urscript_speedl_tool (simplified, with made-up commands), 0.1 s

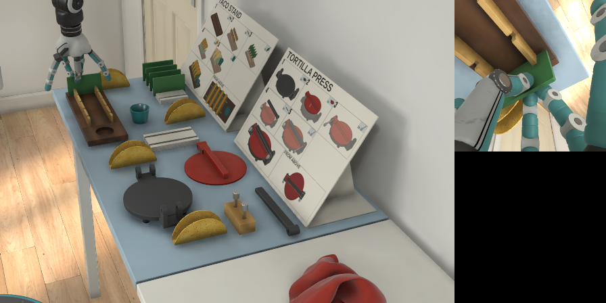R -434 843 1818, -1 100 9, -38 -8 92, 2, tips 0 -7 146, 91 -30 145, 6 8 148, -6 8 148, -89 -29 145. Base. Camera 921, 1 51 86, 100 -3 0

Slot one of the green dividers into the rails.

speedl(in_tool([0.001, 0.005, -0.005, 0.00, 0.00, 0.00]), a=5)
rq_move(253)
set_thumb([0.000, -0.032, 0.034])
set_index([0.000, 0.000, 0.000])
set_middle([0.027, 0.039, 0.048])
set_ring([-0.029, 0.043, 0.034])
set_little([0.000, 0.000, 0.000])
set_base([0.000, 0.000, 0.00])
